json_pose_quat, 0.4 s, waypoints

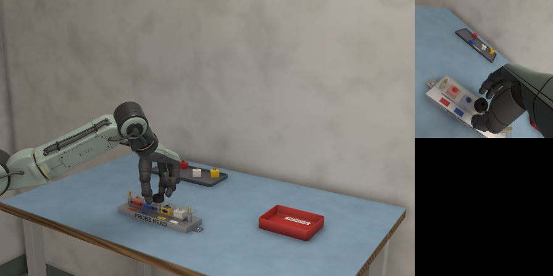R 372 -350 72, 0 0 -100, 96 -27 0, 49, tips 20 21 149, 31 90 150, 8 90 150, -14 48 79. Camera -851 -826 592, 93 26 -27, 27 -96 0
{"arm": {"position": [0.372, -0.350, 0.072], "rotation": [0.000, 0.796, 0.606, -0.001], "gripper": 0.049, "thumb": [0.020, 0.021, 0.149], "index": [0.031, 0.090, 0.150], "middle": [0.008, 0.090, 0.150], "ring": [-0.014, 0.048, 0.079]}}

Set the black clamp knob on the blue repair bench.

{"arm": {"position": [0.372, -0.350, 0.071], "rotation": [0.001, 0.796, 0.606, -0.001], "gripper": 0.046, "thumb": [0.019, 0.024, 0.149], "index": [0.031, 0.087, 0.150], "middle": [0.008, 0.088, 0.150], "ring": [-0.014, 0.048, 0.080]}}
